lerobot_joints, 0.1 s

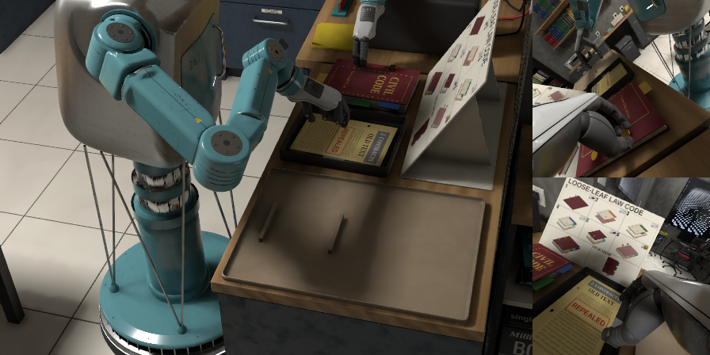R joints 76 31 -82 131 31 -89 104, 436 -21 103, 2 33 -94, 100 -6 0, 37, tips 15 11 124, 15 82 126, 6 43 74. L joints 87 74 -95 98 121 -59 -75, 435 331 46, -1 0 -100, -9 100 1, 11, tips 16 -34 124, 24 -60 125, 6 -59 124. Torso joints 255. Base. Camera 806 -1446 1143, -27 73 -63, 95 30 -5
{"right_j1.pos": 75.5, "right_j2.pos": 30.7, "right_j3.pos": -82.0, "right_j4.pos": 130.6, "right_j5.pos": 31.0, "right_j6.pos": -88.7, "right_j7.pos": 103.5, "right_grip.pos": 38, "right_thumb_x.pos": 15.4, "right_thumb_y.pos": 11.1, "right_thumb_z.pos": 124.4, "right_index_x.pos": 15.4, "right_index_y.pos": 82.1, "right_index_z.pos": 125.6, "right_middle_x.pos": 6.4, "right_middle_y.pos": 43.5, "right_middle_z.pos": 74.1, "left_j1.pos": 87.1, "left_j2.pos": 73.6, "left_j3.pos": -95.4, "left_j4.pos": 97.6, "left_j5.pos": 121.3, "left_j6.pos": -59.2, "left_j7.pos": -75.4, "left_grip.pos": 11, "left_thumb_x.pos": 15.6, "left_thumb_y.pos": -34.1, "left_thumb_z.pos": 123.7, "left_index_x.pos": 23.6, "left_index_y.pos": -60.0, "left_index_z.pos": 125.0, "left_middle_x.pos": 5.8, "left_middle_y.pos": -59.4, "left_middle_z.pos": 124.5, "t1.pos": 255.1, "forward.pos": 0.0, "left.pos": 0.0, "turn_left.pos": 0.0}

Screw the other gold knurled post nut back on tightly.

{"right_j1.pos": 75.5, "right_j2.pos": 30.8, "right_j3.pos": -82.0, "right_j4.pos": 130.7, "right_j5.pos": 31.1, "right_j6.pos": -88.7, "right_j7.pos": 103.5, "right_grip.pos": 38, "right_thumb_x.pos": 15.9, "right_thumb_y.pos": 11.0, "right_thumb_z.pos": 124.4, "right_index_x.pos": 15.5, "right_index_y.pos": 82.6, "right_index_z.pos": 125.9, "right_middle_x.pos": 6.3, "right_middle_y.pos": 43.6, "right_middle_z.pos": 73.8, "left_j1.pos": 88.0, "left_j2.pos": 64.1, "left_j3.pos": -94.6, "left_j4.pos": 86.8, "left_j5.pos": 123.4, "left_j6.pos": -78.0, "left_j7.pos": -99.3, "left_grip.pos": 0, "left_thumb_x.pos": 15.5, "left_thumb_y.pos": -47.1, "left_thumb_z.pos": 119.7, "left_index_x.pos": 23.0, "left_index_y.pos": -54.6, "left_index_z.pos": 123.4, "left_middle_x.pos": 5.7, "left_middle_y.pos": -54.8, "left_middle_z.pos": 122.9, "t1.pos": 255.0, "forward.pos": -0.1, "left.pos": 0.1, "turn_left.pos": 0.0}
